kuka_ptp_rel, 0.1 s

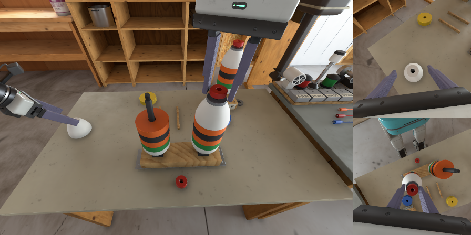R joints 120 27 -87 94 -62 104 -80, 406 -94 308, 0 0 -100, 48 88 0, 47. L joints 41 74 -33 92 -91 73 -23, 527 435 100, 41 -26 -88, -53 -85 0, 107. Torso joints 280. Base. Head 0 46. Camera 150 0 489, 69 0 -72, 0 -100 0

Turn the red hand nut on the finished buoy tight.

R: PTP_REL {A1 -0.18, A2 -0.01, A3 0.26, A4 -0.22, A5 -0.08, A6 0.24, A7 -11.33}
L: PTP_REL {A1 0.14, A2 -0.10, A3 -0.01, A4 -0.06, A5 -0.08, A6 0.15, A7 0.04}
